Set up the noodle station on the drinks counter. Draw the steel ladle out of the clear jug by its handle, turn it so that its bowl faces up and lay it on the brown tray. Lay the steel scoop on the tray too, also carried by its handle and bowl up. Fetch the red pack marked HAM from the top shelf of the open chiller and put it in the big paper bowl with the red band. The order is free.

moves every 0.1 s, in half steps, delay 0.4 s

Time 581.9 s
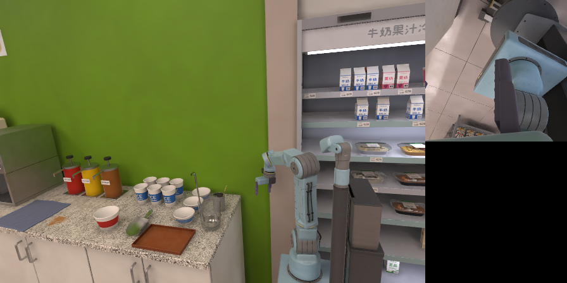C515 R563671586493600503593505537072e587603507

hold
E510500
E535499
E568498
E596498
E608497
E599498
E571498
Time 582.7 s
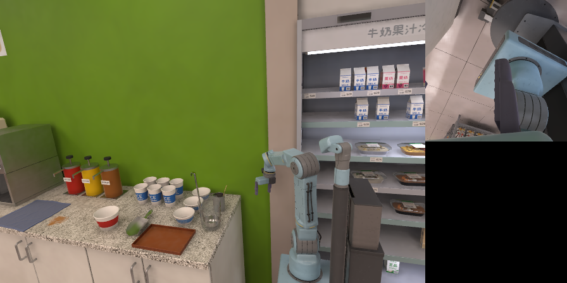C515 R563671586493600503593505537072e587603507

hold
hold
hold
hold
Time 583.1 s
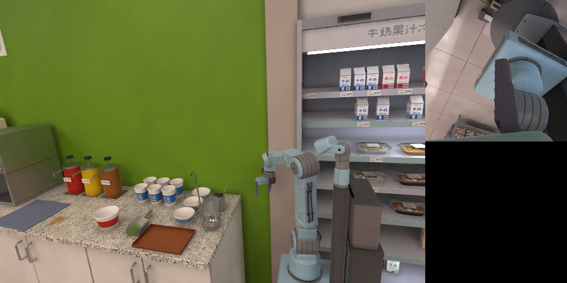C515 R563671586493600503593505537072e587603507

hold
hold
hold
R500496500
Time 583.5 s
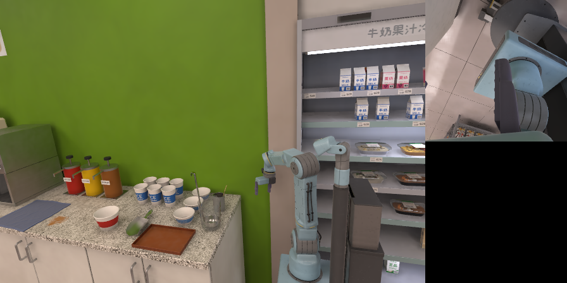C515 R563671586493600503593505537072e587603507

R500488500e500488500
R500476500e500474500
R500466500e500462500
R500456500e500458500
R500448500e500458497
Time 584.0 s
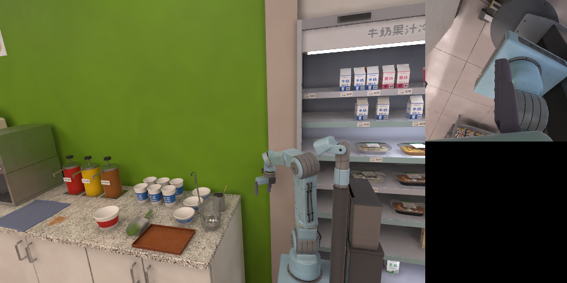C515 R563670586493600503593505537072e587602507

R500448500e500458497
R500456500e500458500
R500460500e500458500
R500460500e500458500
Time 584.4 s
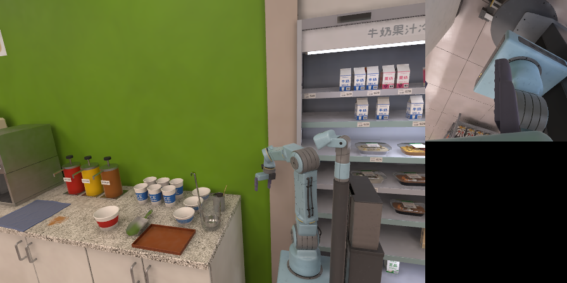C515 R563660586493600503593505537072e587593507

R500456500e500458500
R500460500e500460500
R500460500e500460500
R500460500e500458500
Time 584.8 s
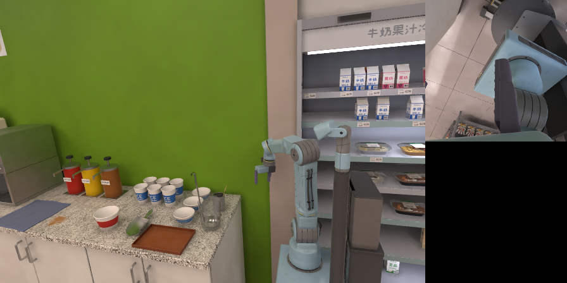C515 R563652586493600503593505537072e587584507

R500460500e500458500
R500460500e500458500
R500460500e500458500
R500458500e500458500
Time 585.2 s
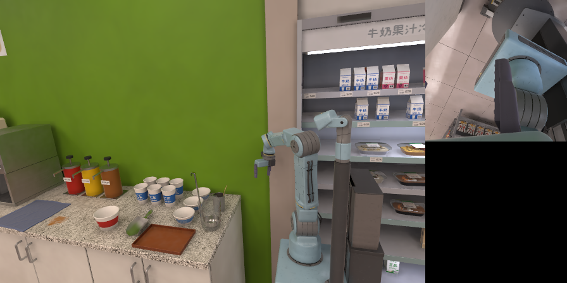C515 R563642586493600503593505537072e587575507

R500460500e500458500
R500462500e501458501
R500470500e500458503
R500482500e500472503
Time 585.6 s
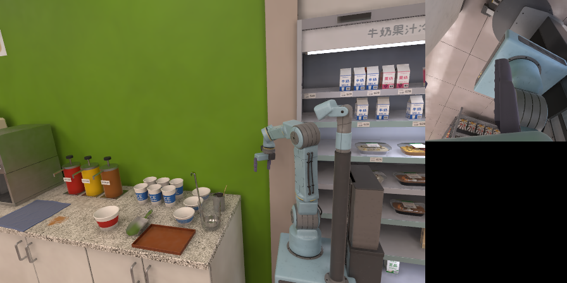C515 R563633586493600503593505537072e587566507

hold
hold
hold
hold
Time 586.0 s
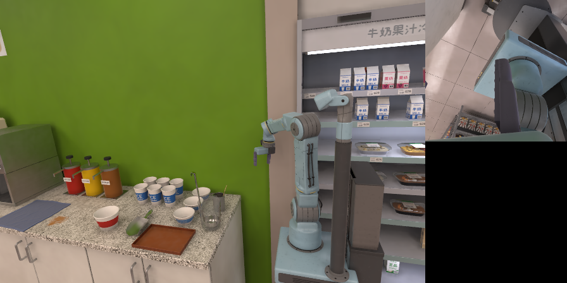C515 R563626586493600503593505537072e587558507

R484500504504486502472
R464502509510468502500
R440504513518446502500
R422504514527428502500
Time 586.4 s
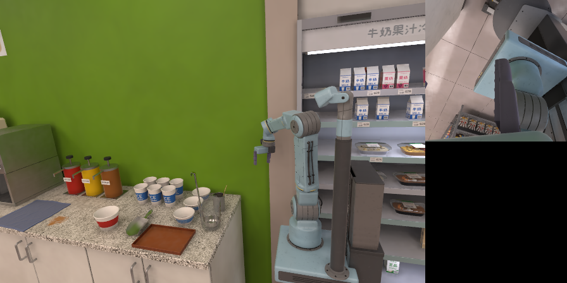C515 R563626586493600503593505537072e587558507

R416502508533422496500
R418500501537420492500
R422498494540422487500
R425496488540422484500
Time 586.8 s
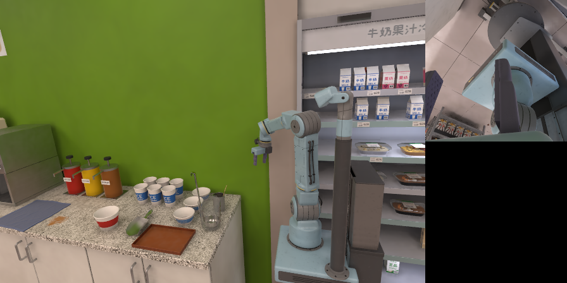C515 R552627589489599512572500569044e588558509

R425496483539424480500
R428498477539424477500
R428500472539424477500
R430500467539424477500
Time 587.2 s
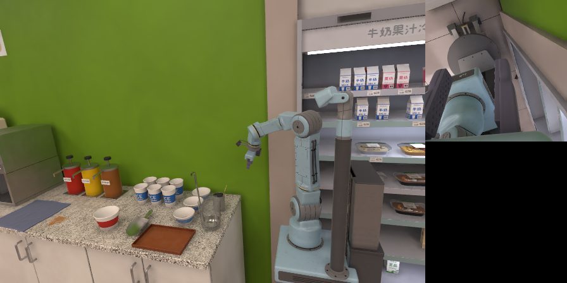C515 R534627588484594532520472594044e589558508

R429500463537424475500
R432504460534424475500
R433506459533424474500
R433508459532424475500
